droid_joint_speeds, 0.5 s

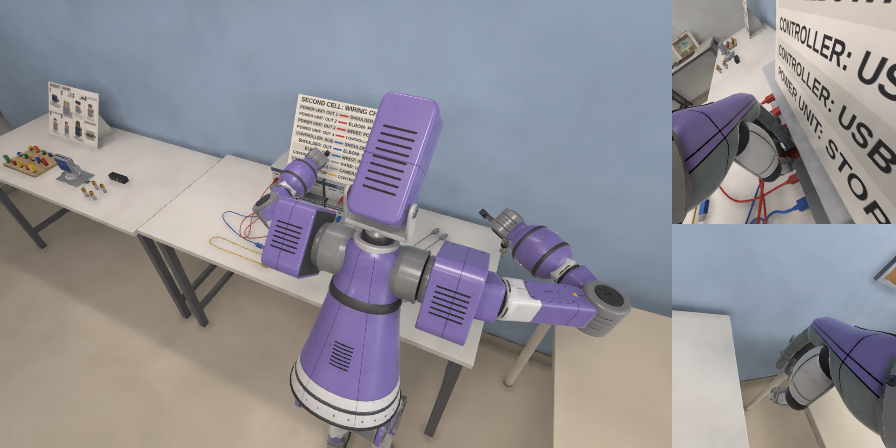R joints 82 71 -68 127 41 -88 94, 466 -307 192, 7 6 -100, 78 -62 2, 25, tips 15 27 124, 24 67 125, 7 66 125, -10 41 66. L joints 67 48 -35 71 20 -94 94, 554 508 125, 11 0 -99, -3 -100 0, 8, tips 14 -35 123, 24 -57 125, 6 -58 124, -10 -43 55. Torso joints 467. Base. Camera -499 -192 1113, 64 33 -69, 43 -90 -3

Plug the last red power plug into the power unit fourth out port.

[0.00, 0.00, 0.00, 0.00, 0.00, 0.00, 0.00, 0.73, 0.000, 0.000, 0.000, 0.000, 0.000, 0.000, 0.000, 0.000, 0.000, 0.000, 0.000, 0.000, 0.00, 0.00, 0.00, 0.02, 0.00, -0.02, 0.01, 1.00, 0.000, 0.000, 0.000, 0.000, 0.000, 0.000, 0.000, 0.000, 0.000, 0.000, 0.000, 0.000, 0.000, 0.000, 0.000, 0.000]
